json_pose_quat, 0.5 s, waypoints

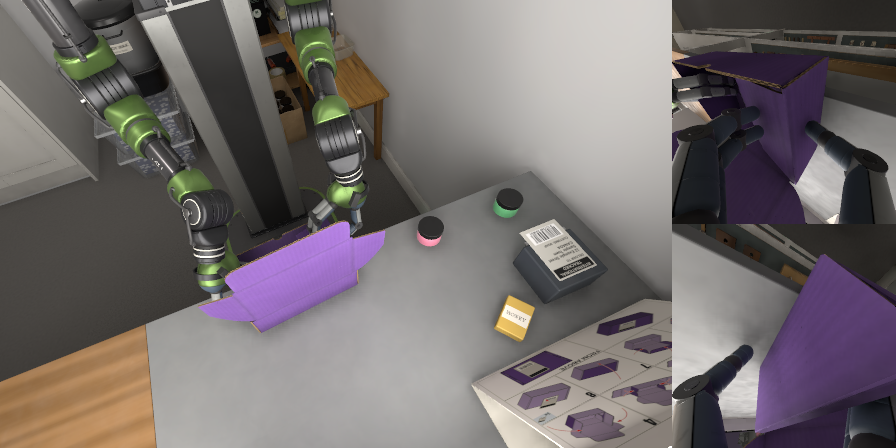R 475 -125 22, 32 25 -91, -53 85 4, 68, tips 0 -43 145, 12 42 146, -12 42 146. L 429 93 70, 30 -57 -76, 14 82 -56, 46, tips 0 32 144, 12 -34 146, -12 -30 145. Base. Camera 847 -5 753, -54 15 -83, 39 92 -8
{"right": {"position": [0.475, -0.125, 0.022], "rotation": [0.193, -0.264, 0.942, 0.077], "gripper": 0.068, "thumb": [0.000, -0.043, 0.145], "index": [0.012, 0.042, 0.146], "middle": [-0.012, 0.042, 0.146]}, "left": {"position": [0.429, 0.093, 0.070], "rotation": [0.166, 0.024, 0.939, -0.300], "gripper": 0.046, "thumb": [0.000, 0.032, 0.144], "index": [0.012, -0.034, 0.146], "middle": [-0.012, -0.030, 0.145]}, "base": [0.000, 0.000, 0.000]}

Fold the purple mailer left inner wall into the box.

{"right": {"position": [0.473, -0.125, 0.014], "rotation": [0.195, -0.263, 0.943, 0.067], "gripper": 0.072, "thumb": [0.000, -0.044, 0.145], "index": [0.012, 0.049, 0.149]}, "left": {"position": [0.429, 0.097, 0.046], "rotation": [0.216, 0.034, 0.940, -0.263], "gripper": 0.041, "thumb": [0.000, 0.029, 0.145], "index": [0.012, -0.030, 0.146], "middle": [-0.012, -0.030, 0.146]}}
